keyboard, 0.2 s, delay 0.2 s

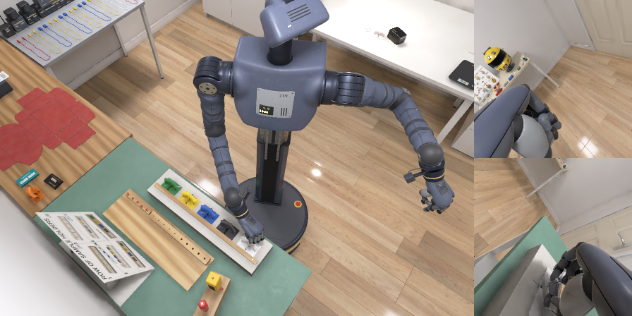R 21 1371 488, -9 94 -33, 83 -11 -55, 0, tips 17 37 106, 19 53 108, 7 43 70, -10 41 62, -21 40 56. L 623 1101 496, 0 100 0, -53 0 85, 0, tips 21 -44 80, 18 -47 124, 6 -44 74, -10 -40 66, -22 -38 60. Base. Camera 1444, -3 84 55, 100 3 0

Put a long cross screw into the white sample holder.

R> a1 f6 s1 i1 q1 l1
